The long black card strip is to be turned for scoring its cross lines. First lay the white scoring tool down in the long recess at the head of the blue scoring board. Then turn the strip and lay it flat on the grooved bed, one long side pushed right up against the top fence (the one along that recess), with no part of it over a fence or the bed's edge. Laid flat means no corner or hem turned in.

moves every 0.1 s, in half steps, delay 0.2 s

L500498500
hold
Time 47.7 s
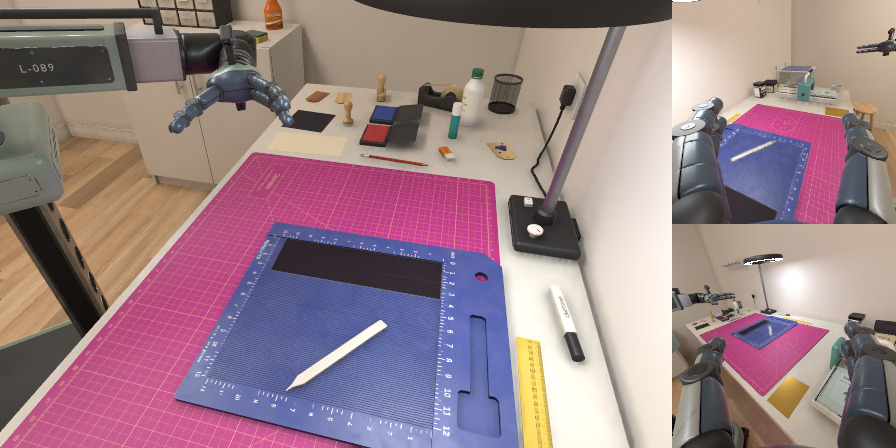C539 R364549227589507546545507411126t500425646i512574647m488574647e304545223 L462560383512507401401508488126t500575645i512426647m488426647e431554433

hold
R500498498
hold
hold
L500498498
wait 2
L500500498t500499500i500501500m500501500
L501508492506504499500t500488500i500512500m500512500
L505518481512508500500i500512500m500512500
L509532468520512501500t500489500i500511500m500511500
L513544457528518500500t500493500i500511500m500511500
L516554449534520499500t500494500i500511500m500511500
L519560444538524498500t500495500i500511500m500511500
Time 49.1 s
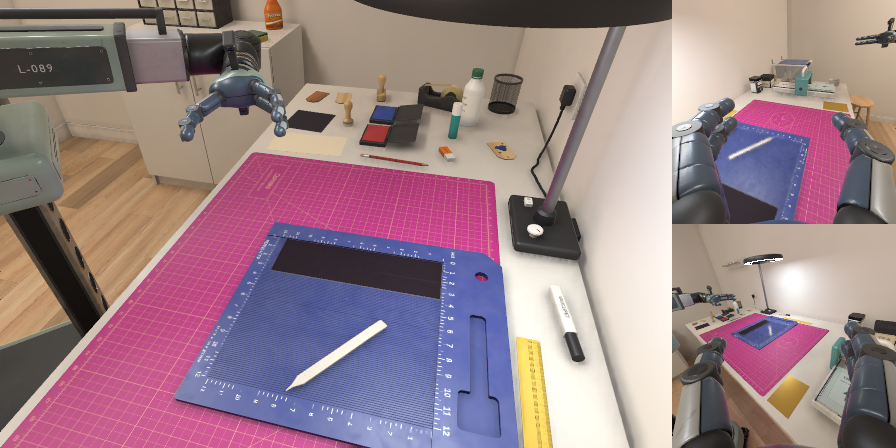C539 R364549227589507546545507411126t500425646i512574647m488574647e304545223 L462564380508513401401508493106t500562646i512439647m488439647e433553432

L519562444542524497500t500494500i500511500m500511500
L520564446544526495500t500493499i500511495m500511495
L520564448543526493500t500492499i500511491m500511491
L520566450541526493500t500491500i500513485m500513485
L521566454541526491500t500491496i500511488m500511488
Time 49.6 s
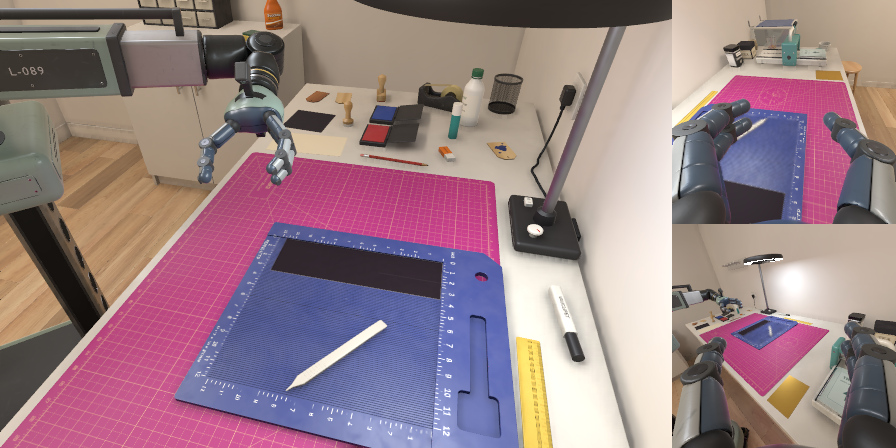C539 R364549227589507546545507411126t500425646i512574647m488574647e304545223 L466576370493538408401509511077t500552646i512458644m488458644e444552422

L523564456541526491500t500491493i500510493m500510493
L524564458543526489500t500491489i500509497m500509497
L526562457543526487500t500488487i500506499m500506499
L528562459542526485500t500490491
L530560459540526486500t500492495i500502500m500502500
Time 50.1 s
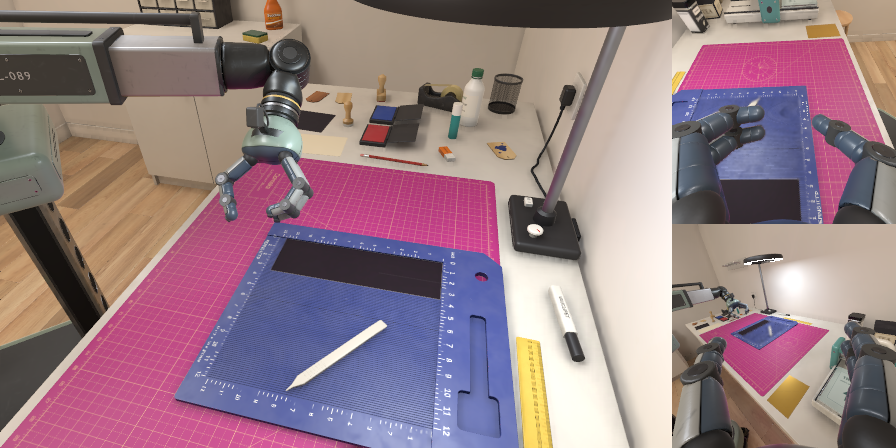C539 R364549227589507546545507411126t500425646i512574647m488574647e304545223 L470590362481562423405509530046t500537637i512474631m488474631e455551408

L532560460540526484500t500494499
L532558460540526484500t500498501i500501500m500501500
L536558460540526482500t500496500
L536556458539526480500
L540554457537526480500
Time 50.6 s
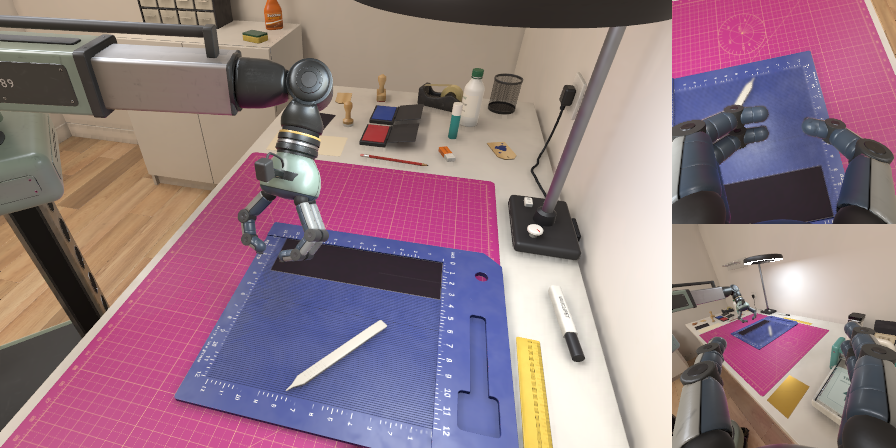C539 R364549227589507546545507411126t500425646i512574647m488574647e304545223 L475602355477581446413508549033t500527630i512477630m488477630e464551391

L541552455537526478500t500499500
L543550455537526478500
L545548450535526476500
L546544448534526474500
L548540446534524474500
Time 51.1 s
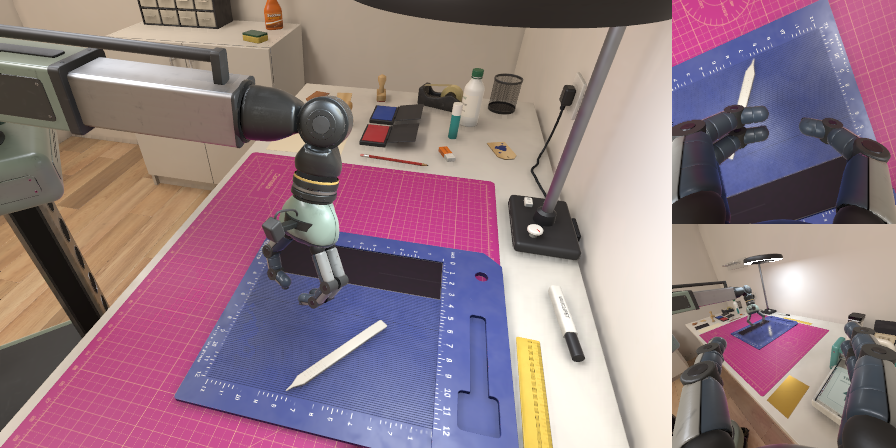C539 R364549227589507546545507411126t500425646i512574647m488574647e304545223 L483613347481594472424504564030t500524630i512477630m488477630e470553372

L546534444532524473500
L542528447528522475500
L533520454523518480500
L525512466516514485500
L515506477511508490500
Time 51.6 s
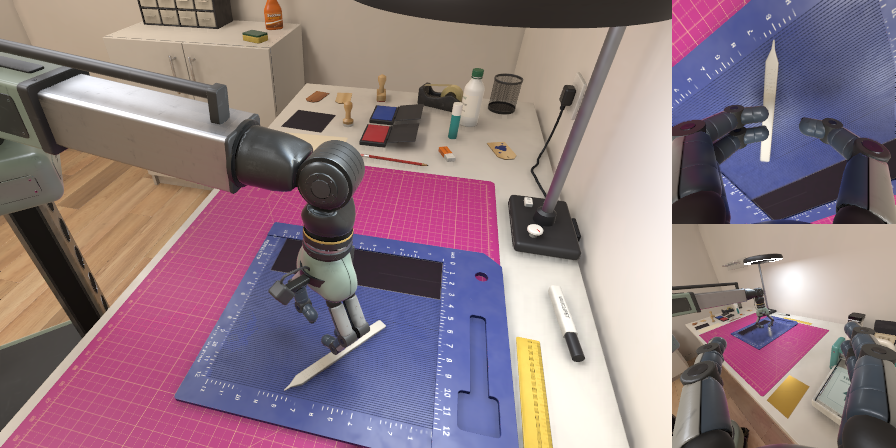C539 R364549227589507546545507411126t500425646i512574647m488574647e304545223 L492620339493599492434501575030t500524630i512477630m488477630e472557351

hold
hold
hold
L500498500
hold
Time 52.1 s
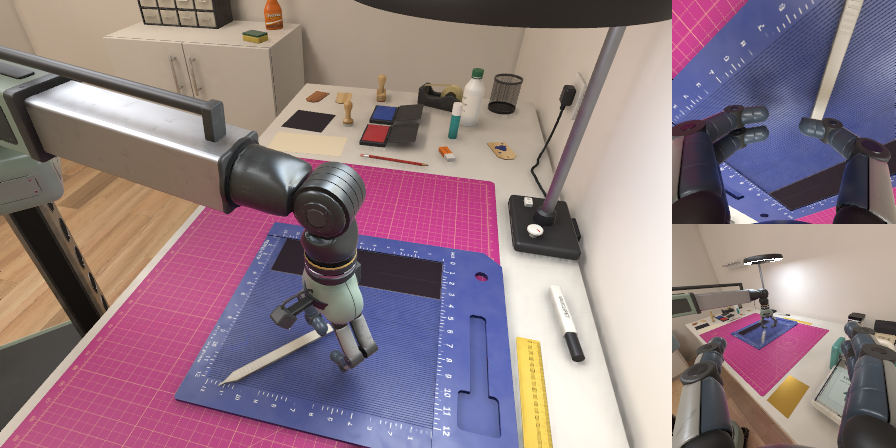C539 R364549227589507546545507411126t500425646i512574647m488574647e304545223 L495622334500600500439499579030t500524630i512477630m488477630e472558344

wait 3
L500496502
hold
hold
L482498501500502500500
L461498498500506500500
L435498496500508500500
L415498497500510500500
L402498497500510500500
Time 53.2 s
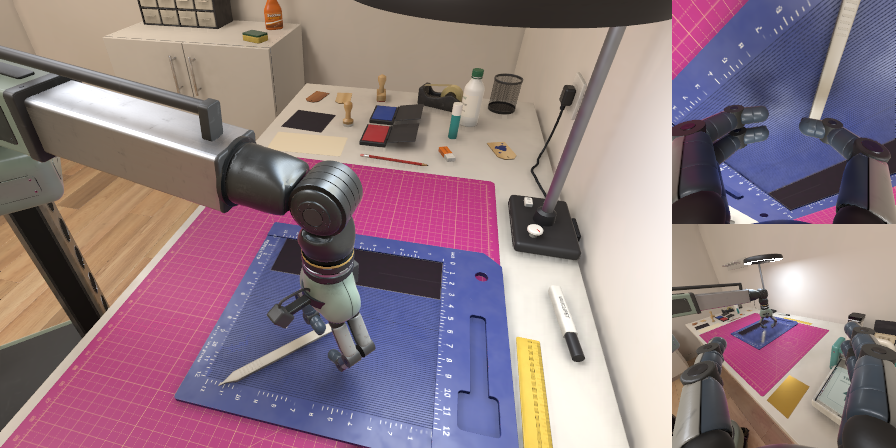C539 R364549227589507546545507411126t500425646i512574647m488574647e304545223 L494622334500600500439500579030t500524630i512477630m488477630e470558344

L398500498500512500500
L410500496500510500500
L429498499500508500500
L455498499
hold
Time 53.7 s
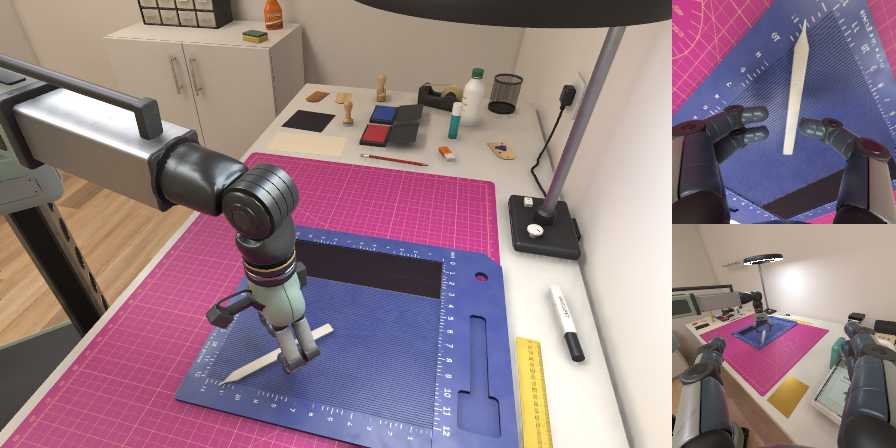C539 R364549227589507546545507411126t500425646i512574647m488574647e304545223 L476622334500600500445500584030t500524630i512477630m488477630e454558344

hold
hold
hold
L505512503
L509526507
L511536508
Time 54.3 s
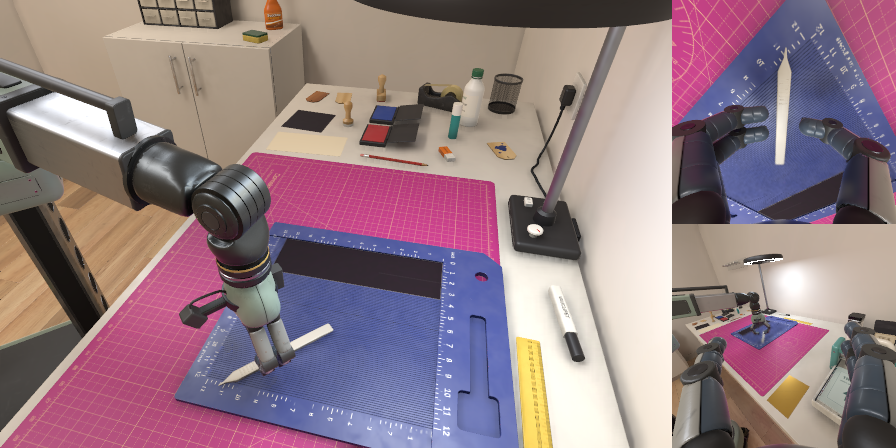C539 R364549227589507546545507411126t500425646i512574647m488574647e304545223 L471622334500600500447500585030t500524630i512477630m488477630e448558345

L509536507
L507532503
L502526502
L500524500
L500522500
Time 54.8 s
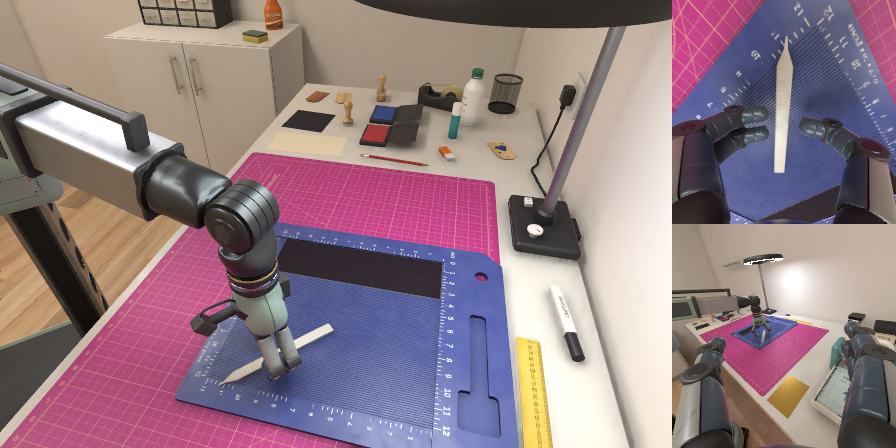C539 R364549227589507546545507411126t500425646i512574647m488574647e304545223 L472627335500600500447500585030t500524630i512477630m488477630e450563345

L500516500
hold
hold
hold
L500498500
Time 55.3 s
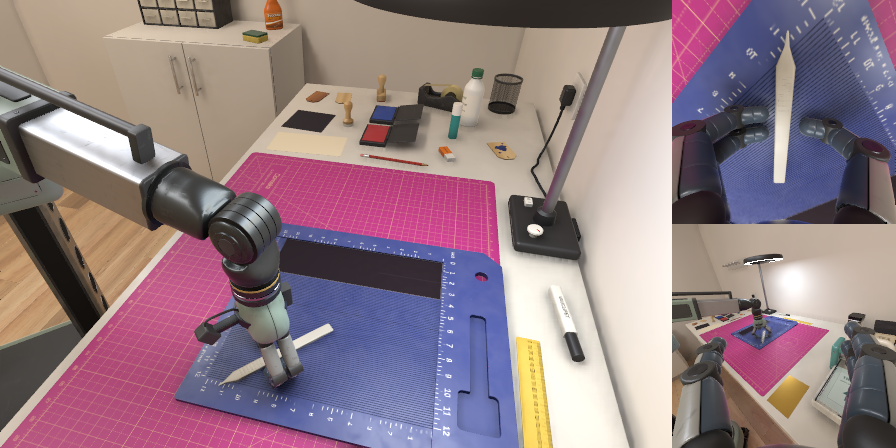C539 R364549227589507546545507411126t500425646i512574647m488574647e304545223 L473631335500600500447500585029t500524629i512477630m488477630e450566345

L500494500
Li500499501m500499501
Lt500496500i500504500m500504500
Lt500495500i500505500m500505500
Li500505500m500505500
Lt500497500i500505500m500505500
Lt500498500i500505500m500505500
Lt500498500i500505500m500505500
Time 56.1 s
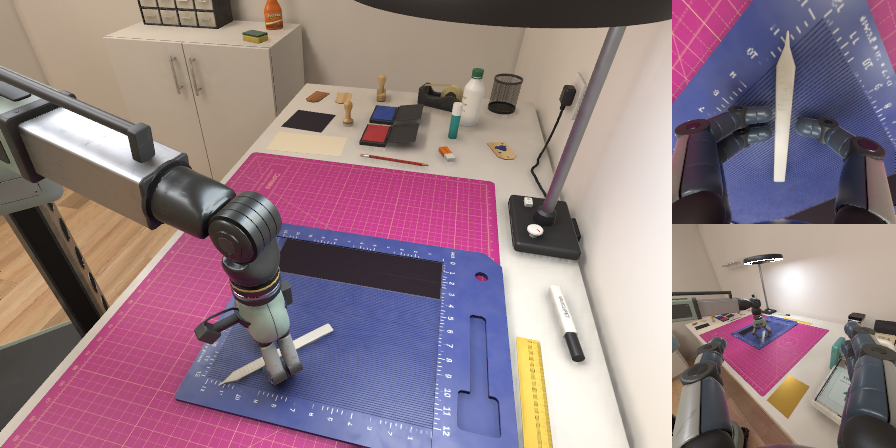C539 R364549227589507546545507411126t500425646i512574647m488574647e304545223 L473631335500600500447500585021t500520630i512481631m488481631e450565345

Lt500497500i500505500m500505500
Lt500496500i500505500m500505500
Lt500496500i500505500m500505500
Lt500501500i500502500m500501500
Lt500499499i500501499m500502499
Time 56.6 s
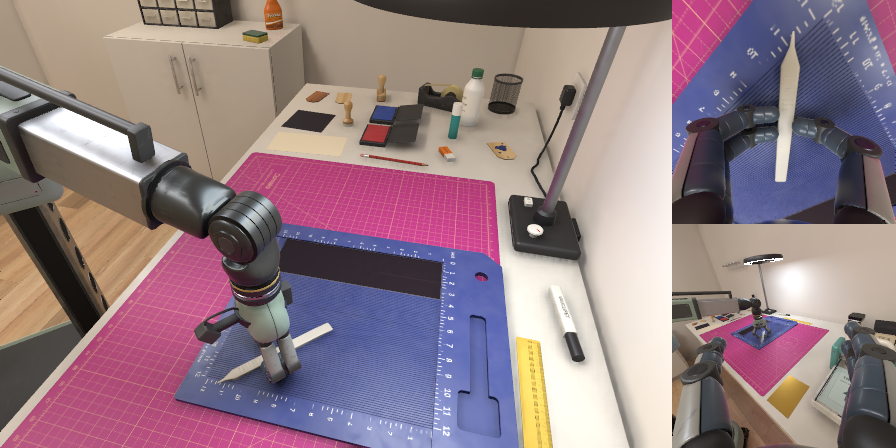C539 R364549227589507546545507411126t500425646i512574647m488574647e304545223 L473631335500600500447500585011t500516630i512488631m488488631e450565345

Lt500497497i500502498m500502498
hold
Lt500496498i500503499m500503499
Lm500503499
hold
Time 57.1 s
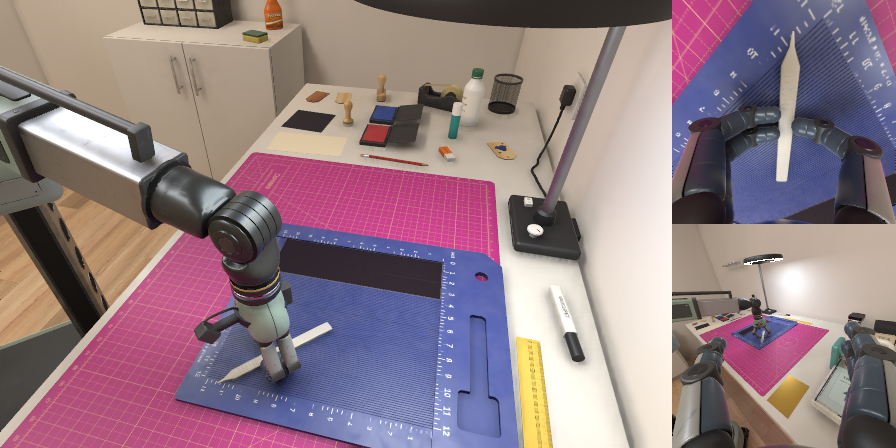C539 R364549227589507546545507411126t500425646i512574647m488574647e304545223 L473631335500600500447500585010t500516629i512489631m488489631e450565345

hold
L498490500t500494498i500505498m500505498
L498482500t500493497i500505497m500505497
L500474500m500506497
L502470500i500506497
